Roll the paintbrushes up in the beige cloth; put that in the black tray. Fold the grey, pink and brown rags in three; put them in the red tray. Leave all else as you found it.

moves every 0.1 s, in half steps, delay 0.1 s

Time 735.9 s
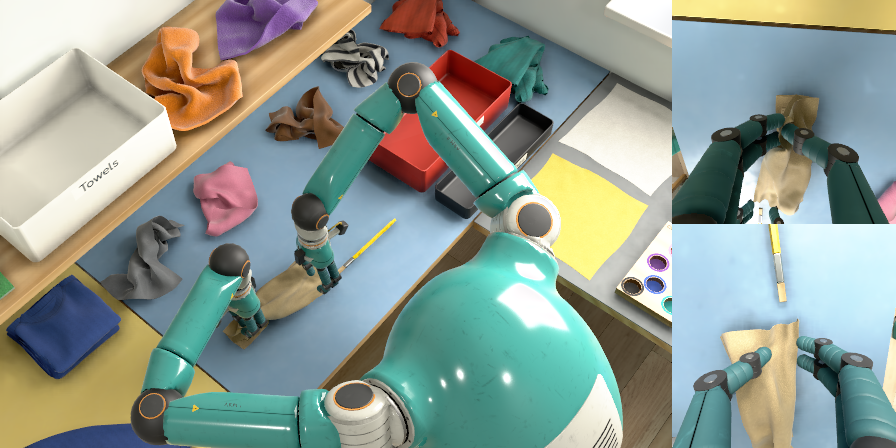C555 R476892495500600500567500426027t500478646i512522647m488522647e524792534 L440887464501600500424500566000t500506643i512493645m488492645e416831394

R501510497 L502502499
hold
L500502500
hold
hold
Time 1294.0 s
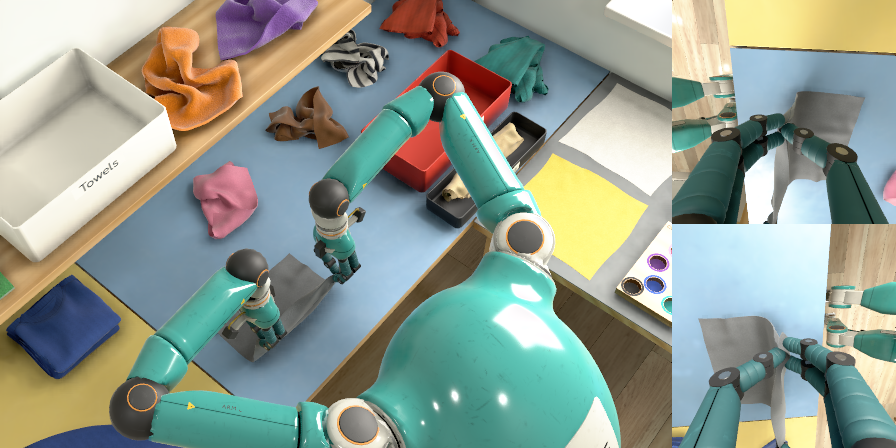C555 R488871484502600498576497435000t500493644i512507646m488507645e538803539 L453872447502600498425503566000t500506644i512493645m488494645e415804385

R528532476 L526532477
R529532477 L524532478
R523528480 L520526482
R516520487 L516518487
R508510493 L510510492
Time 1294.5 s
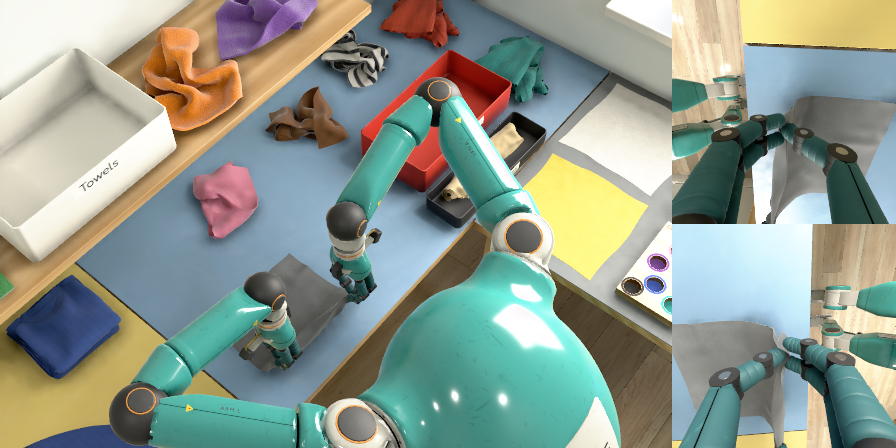C555 R495879478502600497576497435000t500493644i512507646m488507645e537807539 L460880442502600498425503566000t500506644i512493645m488494645e414807385

L504502498
hold
hold
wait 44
R500504500 L502506499
R498510501502500499500 L504512498
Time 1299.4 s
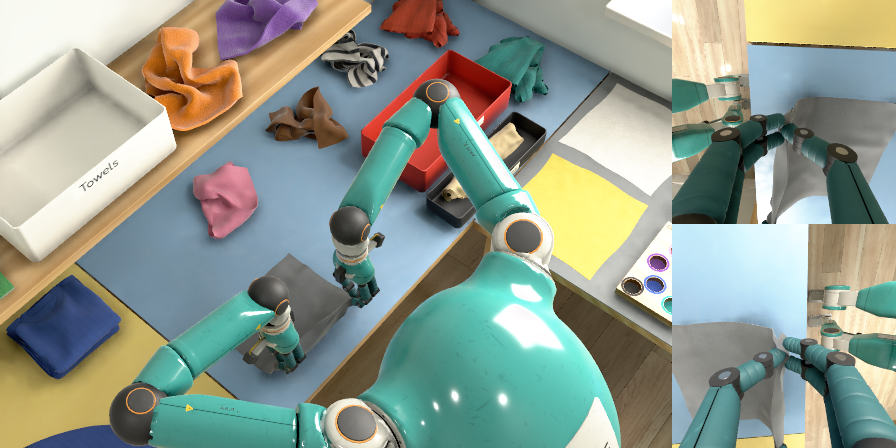C555 R496880478502600497576496435000t500493644i512507646m488507645e537808539 L460880441503600498425503566000t500506644i512493645m488494645e414807385

R497518504 L505518497
R497522504 L507520496500498500500
R496522505 L506522499
R494520506 L501520502e498506505
R491518509 L494518506e497504504
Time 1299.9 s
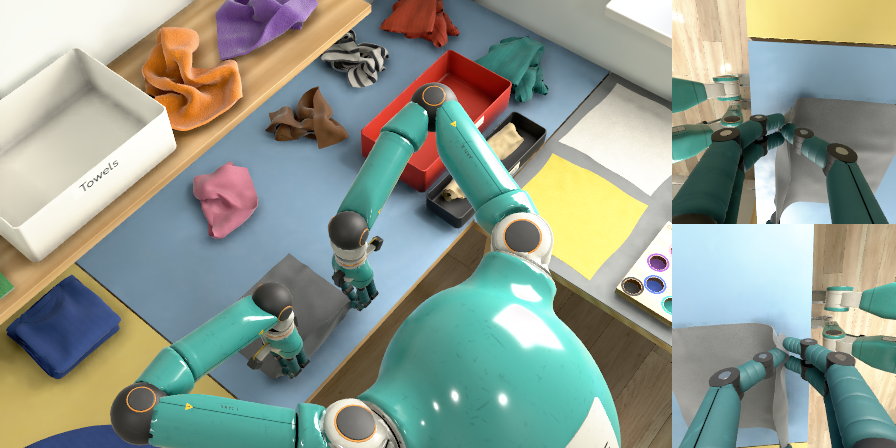C555 R495885479503600498576497435000t500493644i512507646m488507645e535811539 L462885441503600497424504565000t500506644i512493645m488494645e414810387

R486516512 L490514510e497504504
R484514513 L486512512
R485510515 L483510514
R484508516 L483510514
R482508517 L483508514
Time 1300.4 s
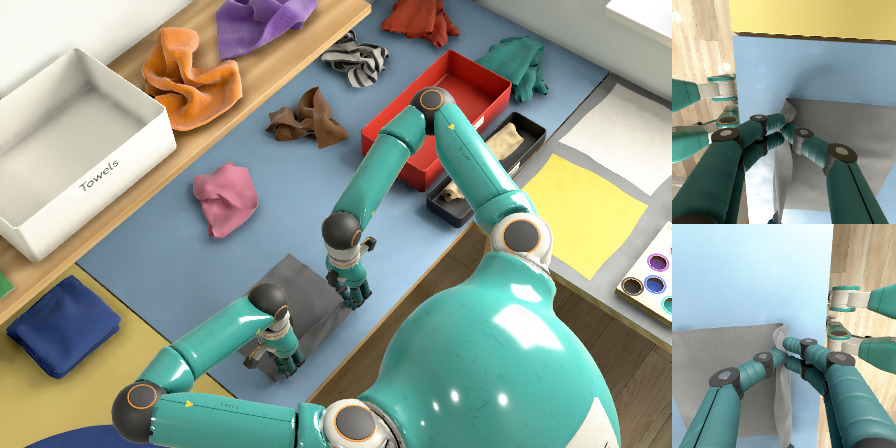C555 R492888482503600498576496435000t500493644i512507646m488507645e535813539 L458889444503600497424504565000t500506644i512493645m488494645e414812387

R481508515 L482508517
R483508514e496496497 L482508517
R484510513e496498497 L483510514
R484512513 L484512513
R484516513 L486516512
